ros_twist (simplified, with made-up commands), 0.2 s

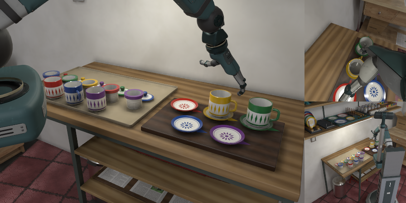R 724 79 159, 13 59 -80, 49 -74 -46, 96, tips 15 -36 106, 21 130 107, 4 130 108. Base. Camera 162 -597 484, 37 82 -44, 91 -41 0

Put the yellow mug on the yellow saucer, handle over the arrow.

twist: {linear: {x: 0.006, y: 0.009, z: 0.019}, angular: {x: 0.23, y: 0.35, z: -0.60}}
gripper: {position: 0.096}
thumb: {thumb_x: 0.000, thumb_y: 0.000, thumb_z: 0.000}
index: {index_x: 0.000, index_y: 0.000, index_z: 0.000}
middle: {middle_x: 0.000, middle_y: 0.000, middle_z: 0.000}
cmd_vel: {linear: {x: 0.000, y: 0.000}, angular: {z: 0.00}}
